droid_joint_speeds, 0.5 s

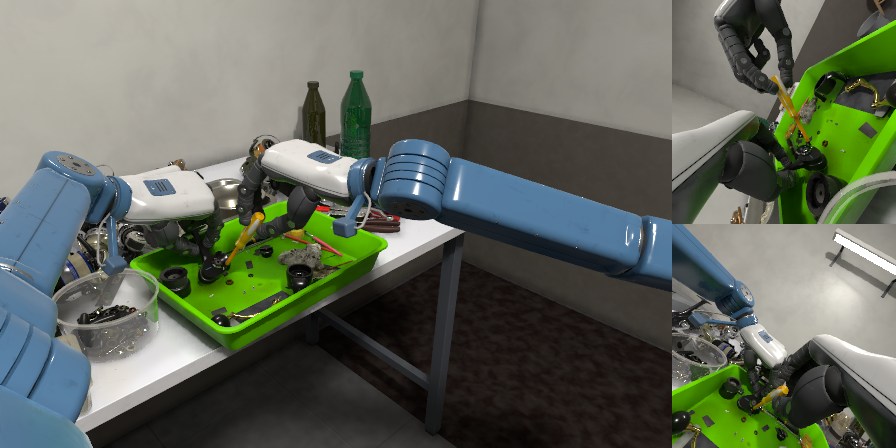R joints 29 43 -36 115 7 -45 47, 823 -205 136, 60 15 -78, 77 17 62, 5, tips 21 51 176, 34 81 177, 8 75 176, -14 61 80, -31 59 72. L joints 67 -1 -55 33 104 -54 -100, 959 -167 54, 39 -37 -84, 19 93 -32, 0, tips 23 -54 176, 25 -80 178, 9 -64 89, -14 -61 79, -31 -59 73. Torso joints 292. Camera 205 203 492, 66 -61 -44, -68 -73 0

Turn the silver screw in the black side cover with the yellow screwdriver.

[0.01, 0.02, -0.02, 0.00, 0.03, 0.03, -0.03, 1.00, 0.000, 0.000, 0.000, 0.000, 0.000, 0.000, 0.000, 0.000, 0.000, 0.000, 0.000, 0.000, 0.000, 0.000, 0.000, 0.00, 0.00, 0.00, 0.00, 0.00, 0.00, 0.00, 1.00, 0.000, 0.000, 0.000, 0.000, 0.000, 0.000, 0.000, 0.000, 0.000, 0.000, 0.000, 0.000, 0.000, 0.000, 0.000, 0.000]
